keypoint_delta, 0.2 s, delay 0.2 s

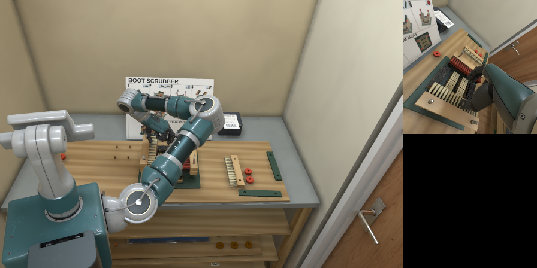R -113 820 924, 0 100 -2, 100 1 6, 57, tips 15 12 125, 24 84 126, 6 83 125, -10 41 65, -21 39 58. Base. Camera 996, 5 64 77, 100 -7 0

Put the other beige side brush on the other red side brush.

R610511499495499501505499503t500496500i500501500m500502500r500500502l500500501 B500500500
